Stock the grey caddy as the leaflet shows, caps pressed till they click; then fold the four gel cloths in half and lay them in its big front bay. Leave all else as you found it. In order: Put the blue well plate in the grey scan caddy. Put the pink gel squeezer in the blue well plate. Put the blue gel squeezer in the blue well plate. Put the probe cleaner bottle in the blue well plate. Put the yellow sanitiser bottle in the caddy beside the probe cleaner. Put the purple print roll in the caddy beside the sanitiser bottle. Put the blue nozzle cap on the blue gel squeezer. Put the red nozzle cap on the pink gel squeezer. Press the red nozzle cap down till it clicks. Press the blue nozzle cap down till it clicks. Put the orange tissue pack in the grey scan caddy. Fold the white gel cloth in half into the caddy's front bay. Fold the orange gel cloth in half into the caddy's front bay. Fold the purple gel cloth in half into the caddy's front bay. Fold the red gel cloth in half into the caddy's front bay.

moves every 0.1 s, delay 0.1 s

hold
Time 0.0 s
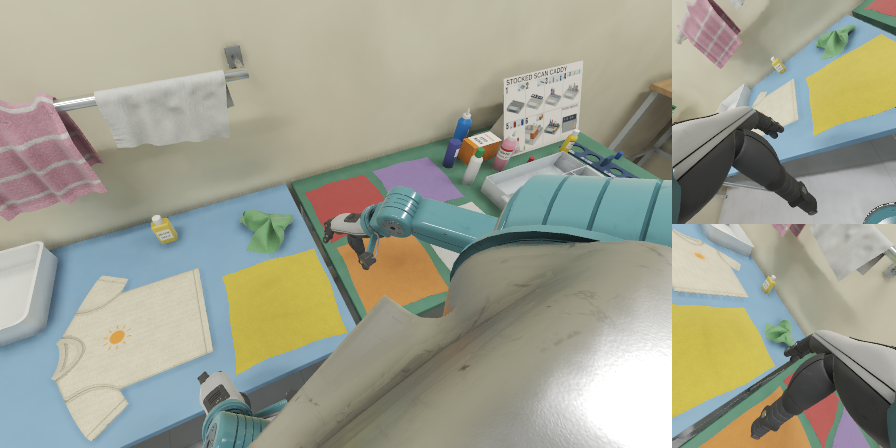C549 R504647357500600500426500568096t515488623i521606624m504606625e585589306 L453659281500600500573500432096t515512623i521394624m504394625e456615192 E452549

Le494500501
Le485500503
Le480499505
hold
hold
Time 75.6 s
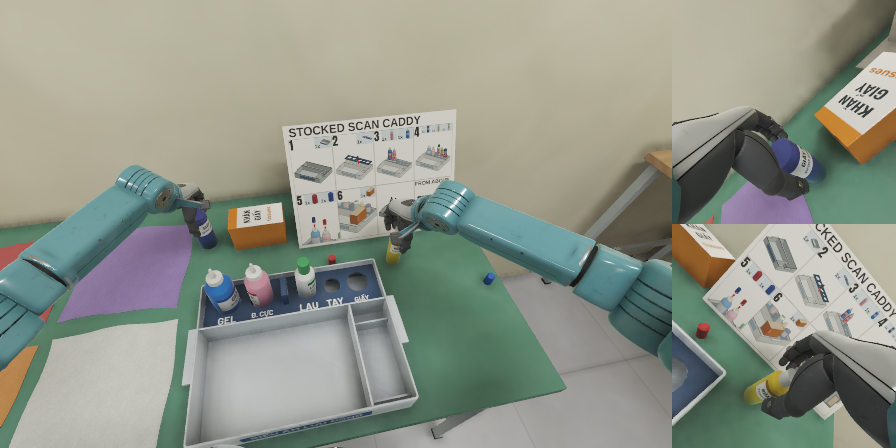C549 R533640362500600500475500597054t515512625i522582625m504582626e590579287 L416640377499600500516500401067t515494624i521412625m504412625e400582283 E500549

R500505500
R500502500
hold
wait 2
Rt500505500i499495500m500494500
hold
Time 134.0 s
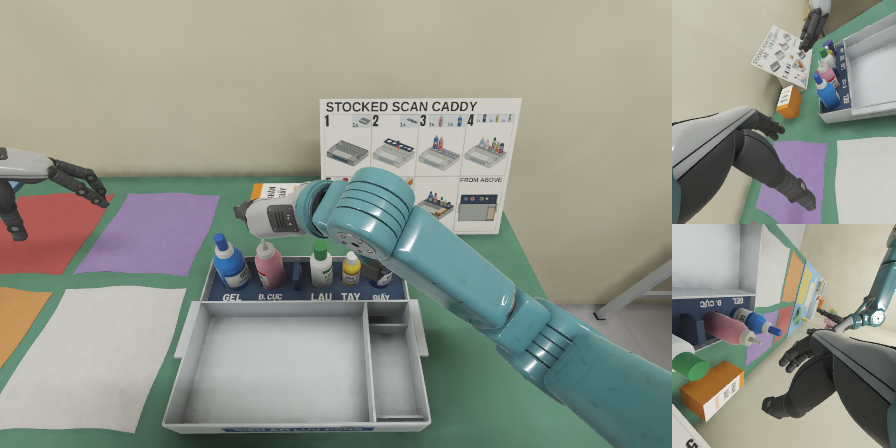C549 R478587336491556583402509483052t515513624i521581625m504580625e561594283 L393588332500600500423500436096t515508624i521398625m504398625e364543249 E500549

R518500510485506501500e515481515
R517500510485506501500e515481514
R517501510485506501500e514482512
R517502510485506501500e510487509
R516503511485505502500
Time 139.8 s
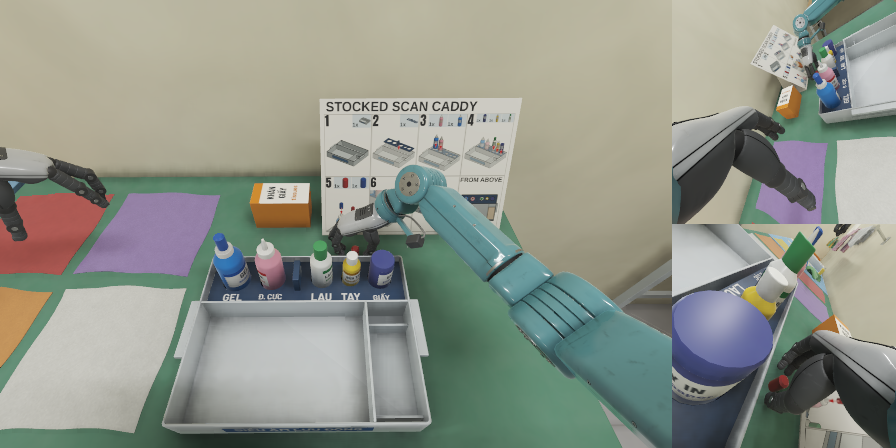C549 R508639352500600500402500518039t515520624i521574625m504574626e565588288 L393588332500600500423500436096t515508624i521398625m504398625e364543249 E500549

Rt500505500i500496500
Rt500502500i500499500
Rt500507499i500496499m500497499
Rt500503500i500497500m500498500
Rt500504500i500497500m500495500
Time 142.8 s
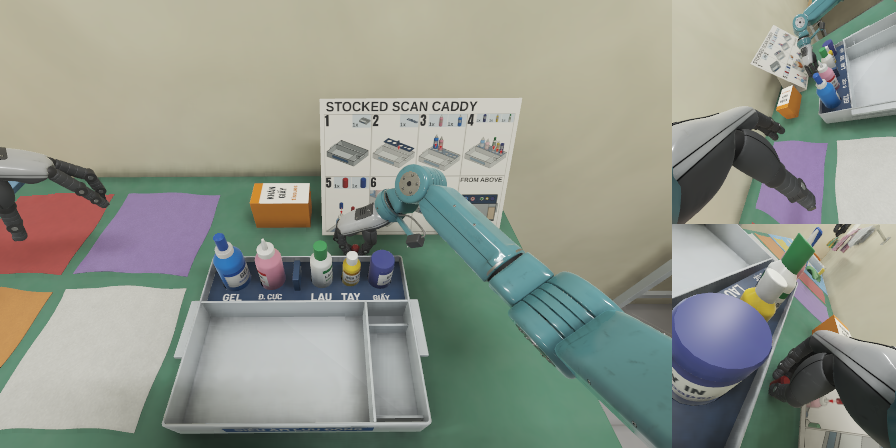C549 R508638352500600500402500518008t515533624i521554625m504558625e565588288 L393588332500600500423500436096t515508624i521398625m504398625e364543249 E500549

R501463500
R500459500
R500458500
R500459500
R500459500
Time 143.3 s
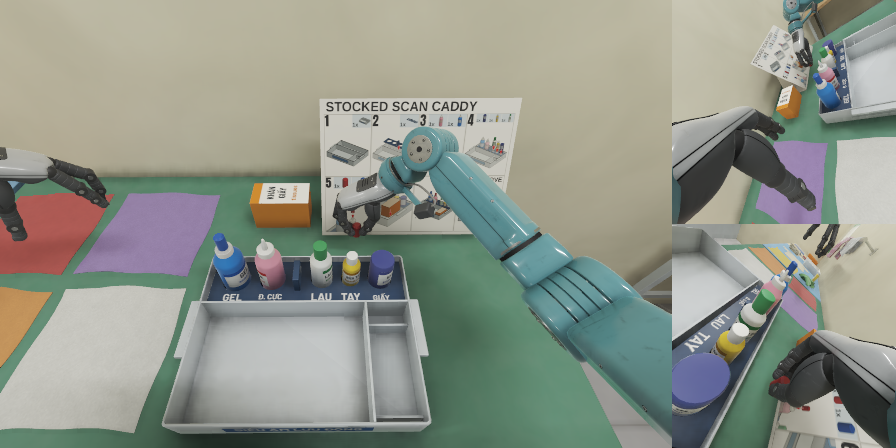C549 R508618352500600500402500518008t515533624i521554625m504558625e569583291 L393588332500600500423500436096t515508624i521398625m504398625e364543249 E500549

R498459499
R495460498
R488464494
R480469489
R471478485
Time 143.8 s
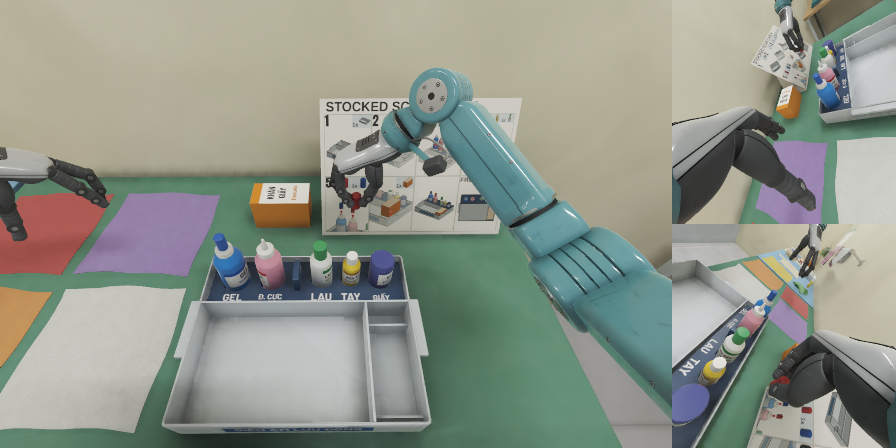C549 R506597351500600500402500518008t515533624i521554625m504558625e568575296 L393588332500600500423500436096t515508624i521398625m504398625e363543249 E500549

R466487482
R464492481
R464494481
R464494482
R464495481
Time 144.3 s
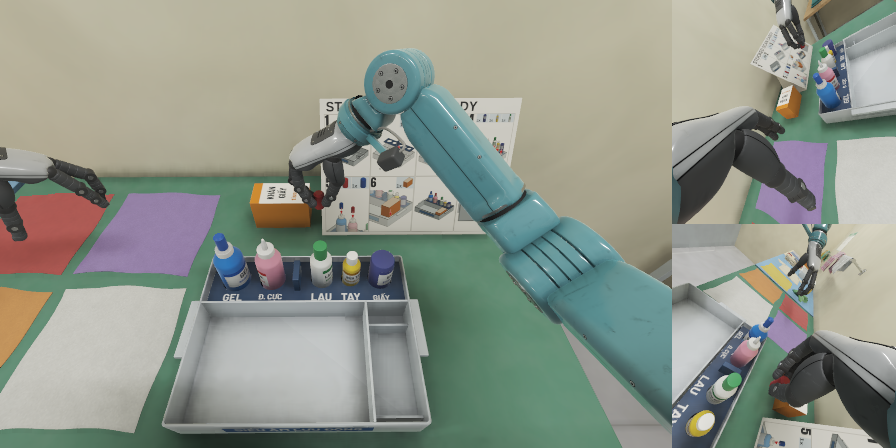C549 R489590342500600500402500518008t515533624i521554625m504558625e559574298 L393588332500600500423500436096t515508624i521398625m504398625e364543249 E500549

R463495481e480495501
R464497481e486490503
R471505484e493492503
R480513488t500509498m500495499e498497501
R488516492i500497499m500496499e499502499
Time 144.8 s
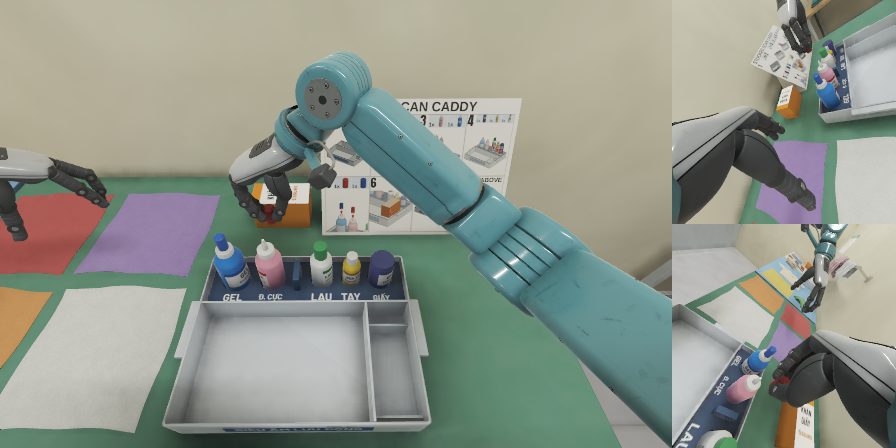C549 R469590332500600500402500518008t515533624i521554625m504558625e550571299 L393588332500600500423500436096t515508624i521398625m504398625e364543249 E500549

R494512496
R498507498m500495498
hold
hold
hold
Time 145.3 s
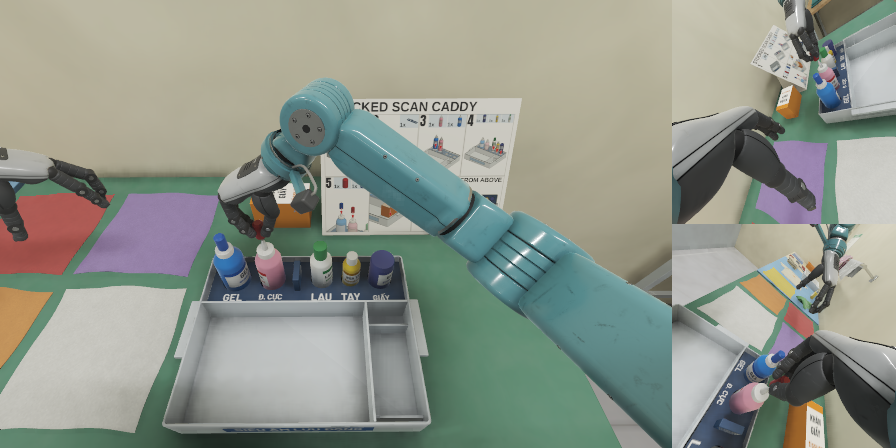C549 R467594330500600500402500518007t516534624i522554625m503558626e550572298 L393588332500600500423500436096t515508624i521398625m504398625e364543249 E500549

R500501500t500510496i499495498m501494497
R501503499t500511496m501493497
R501504498t500512496i499493498m501492497
R501504499t500511497i499494498
R500504500
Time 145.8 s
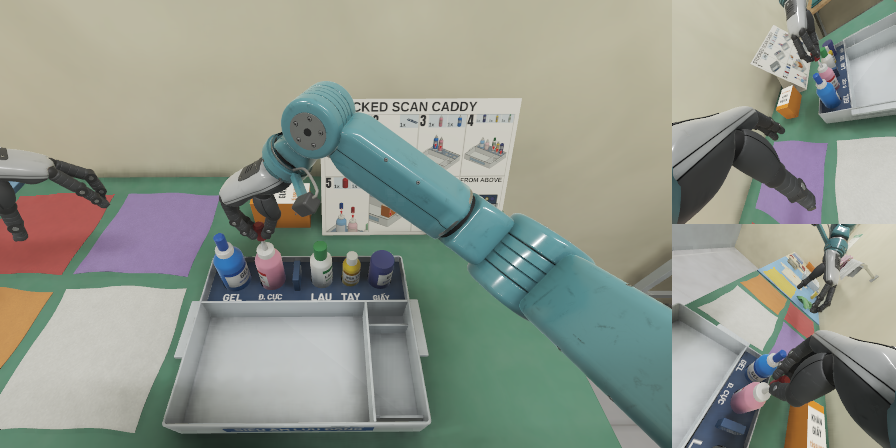C549 R467595329500600500402500518006t516535624i521553625m504558626e550573298 L393588332500600500423500436096t515508624i521398625m504398625e364543249 E500549

R500504500
R500503500
R500503500
R500504500
R500504500
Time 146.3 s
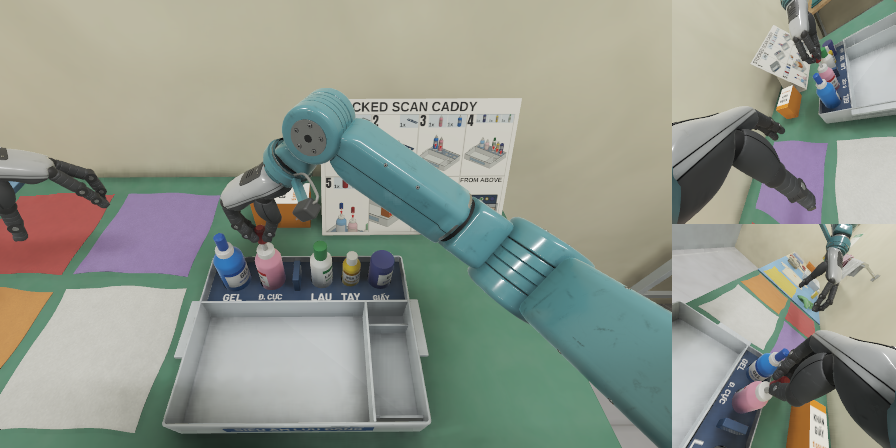C549 R467597329500600500402500518006t516534624i521553625m504558626e551574297 L393588332500600500423500436096t515508624i521398625m504398625e364543249 E500549

R500503500
R501503500
R501504500
R500504500
R500503500
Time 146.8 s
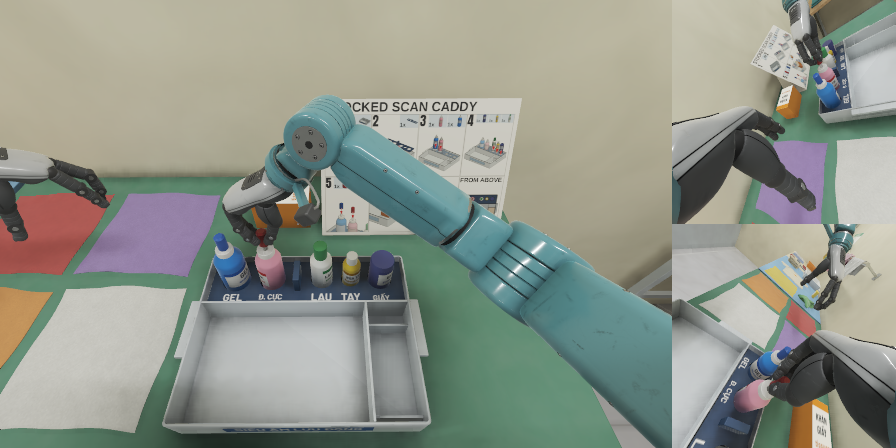C549 R467599329500600500402500518006t516534624i521553625m504558626e551575297 L393588332500600500423500436096t515508624i521398625m504398625e364543249 E500549

R500503500
R500503500
R500503500
R500503500
R500504500t499512496i500496499m501492496
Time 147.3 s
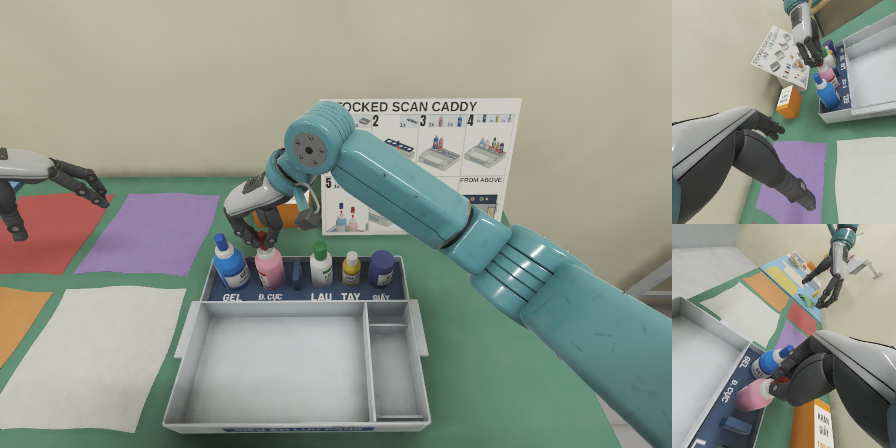C549 R467600329500600500402500518006t516534624i521553625m504558626e551576296 L393588332500600500423500436096t515508624i521398625m504398625e364543249 E500549

R500504500
R500504500
R500503500
R500503500
R500505500t499514496i499495498m500491496
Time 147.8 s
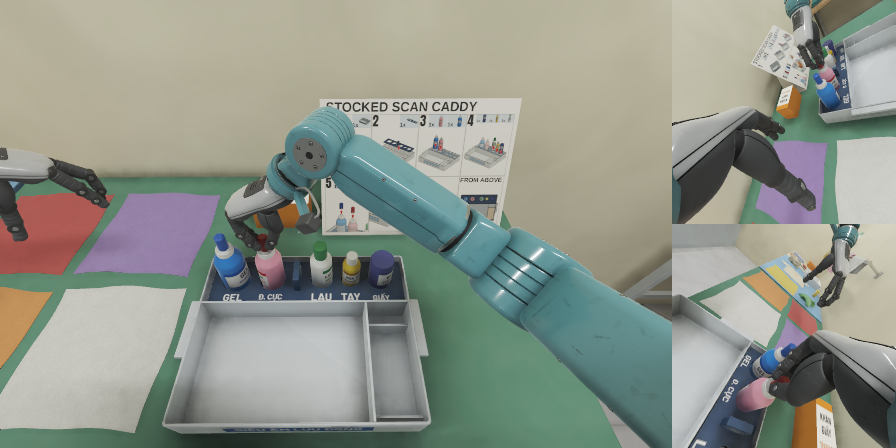C549 R467602329500600500402500518006t516534624i521553625m504558626e551576296 L393588332500600500423500436096t515508624i521398625m504398625e364543249 E500549

R500506500t499516494i499494497
R500506500t500518494i499493497m501490495
R501507500
R501508500
R500500501t499517494
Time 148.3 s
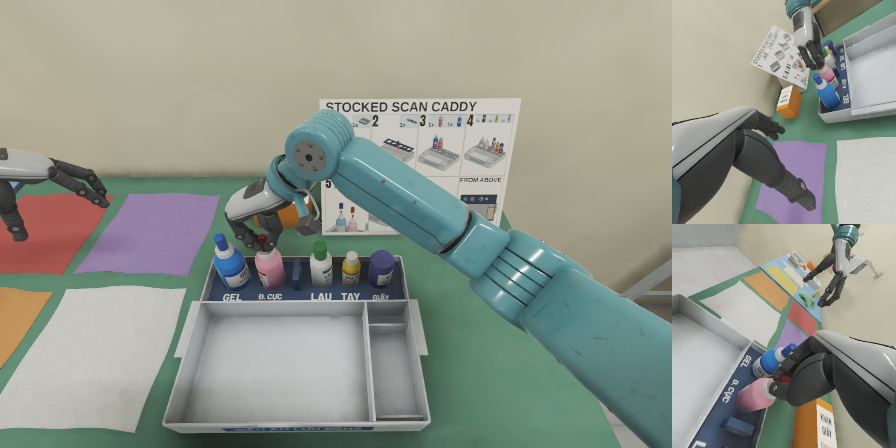C548 R467603330499600500402499518005t516534624i521552624m504557625e551577296 L393588332500600500423500436096t515508624i521398625m504398625e363543249 E500549

R500500501
hold
hold
hold
hold
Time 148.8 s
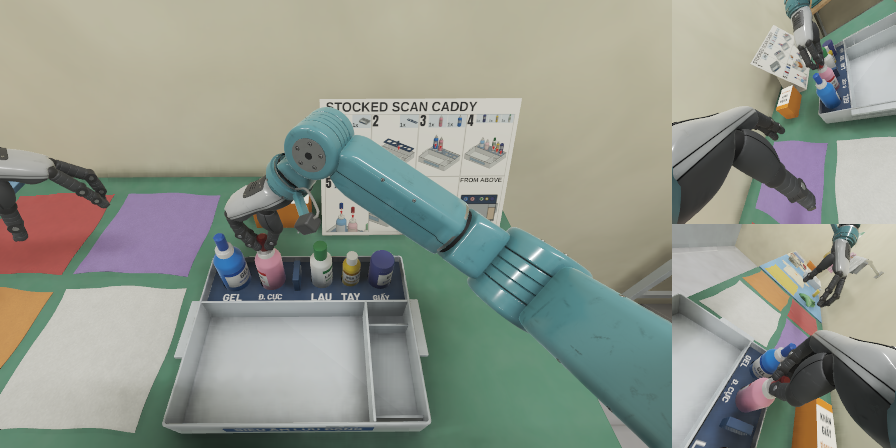C549 R467602330500600500402500518005t516534624i521552624m504558625e551577296 L393588332500600500423500436096t515508624i521398625m504398625e363543249 E500549

Rt500522492i499491497m500488495
R501501500t501530487i499486494m500486493
Rt501531486i499485493m501485493
Rt501531486i499485493m502484492
Rt501529486i497489494m502482491
R500503500t501526488i500497499m501476488
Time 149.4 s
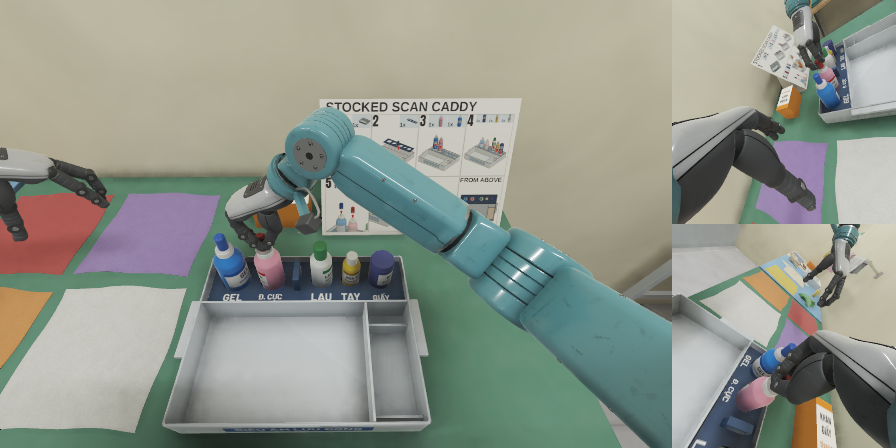C549 R467602330499600500402500518000t516540623i520543621m504562627e551577296 L393588332500600500423500436096t515508624i521398625m504398625e363543249 E500549

Rt506526488i502497499m501473486
R501505500t507524489i501491495m501476488
R501505500
R501505500
R501505500t506528487i499489494m506479489
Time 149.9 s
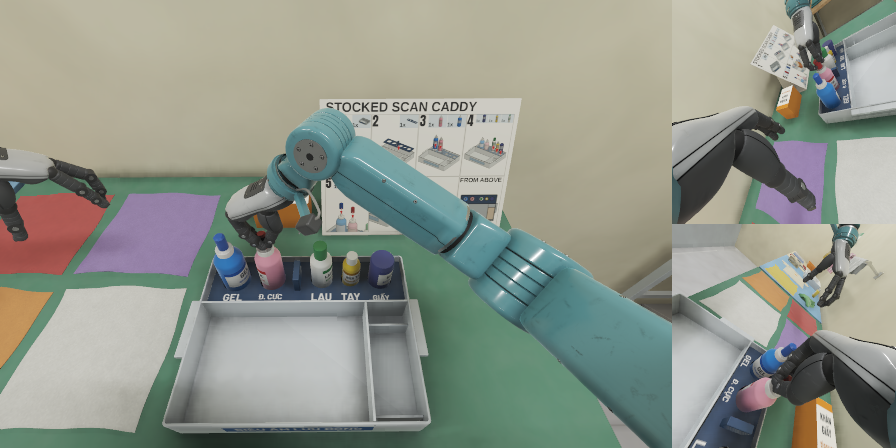C549 R467602330499600500402499518000t512538623i520543621m499560626e551577296 L393588332500600500423500436096t515508624i521398625m504398625e363543249 E500549

R502506500
hold
R501507500m502477488
R501508501
hold
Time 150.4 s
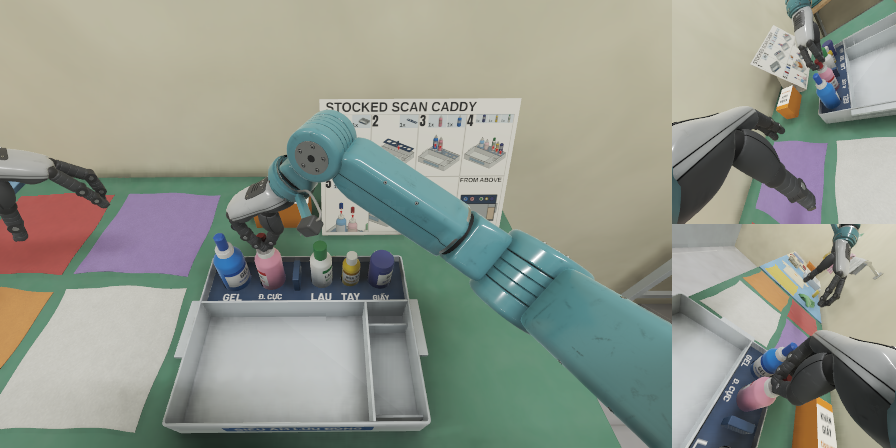C548 R467603329499600500402499518000t513538623i521542621m504561627e552577296 L393588332500600500423500436096t515508624i521398625m504398625e363543249 E500549

R502508501
R502509500
R502510500
R502510501
R502510501
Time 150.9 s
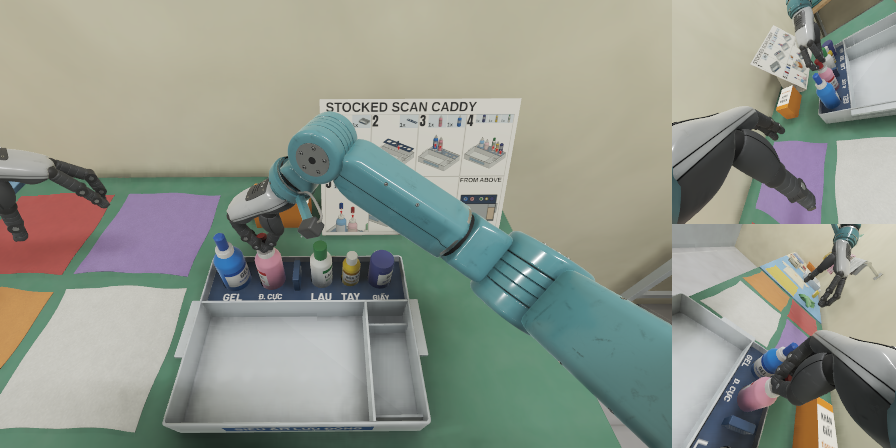C548 R468603329499600501402499517000t513538623i521542621m502560626e552578296 L393588332500600500423500436096t515508624i521398625m504398625e363543249 E500549

R502511501t506528487
R502511501
R503512501
hold
R502511501
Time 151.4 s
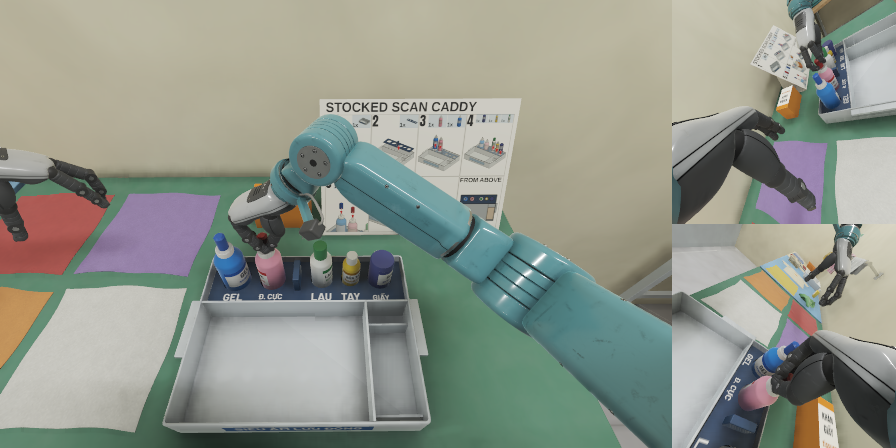C548 R468604329499600501402499517000t515538623i521541620m502560626e552578295 L393588332500600500423500436096t515508624i521398625m504398625e364543249 E500549

R502510500i499492495m503479490
R503510500
hold
hold
hold
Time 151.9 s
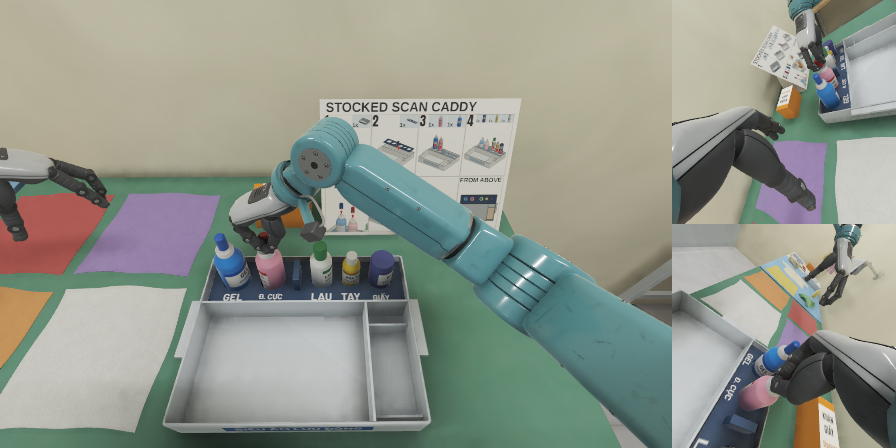C548 R468605329498600501402498517000t516538623i520541621m504560625e553578295 L393588332500600500423500436096t515508624i521398625m504398625e364543249 E500549

R502509500
R502507501t502521491i500493496m501486494
R501505501t500507498i500498499m500494498
R500504501t501500500i500501500m500499500
Rt500499500i500502500m501501500
R501503500t501499499i500503500m501502500
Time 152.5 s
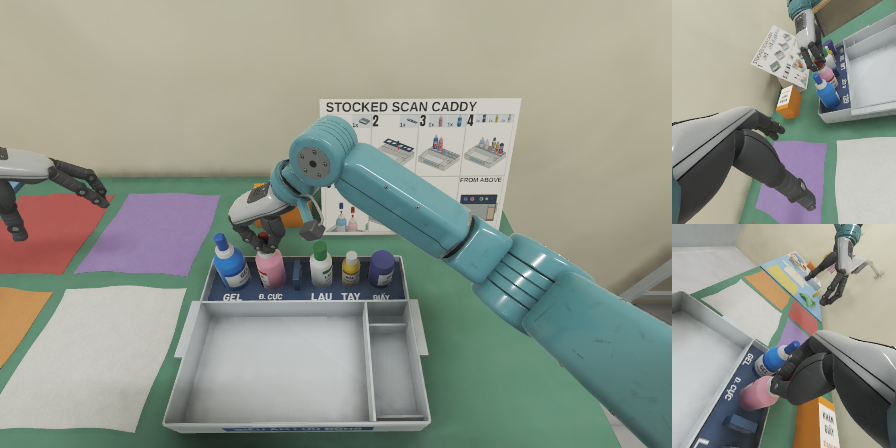C549 R468604329499600500402499518000t515536624i520541621m503560625e552578295 L393588332500600500423500436096t515508624i521398625m504398625e364543249 E500549

R501503500t501499499m500502500
Rt502496499i500511502m500505500
Rt501493500i501522504m501509500
Rt501494501i501521505m501510501
Ri501525505
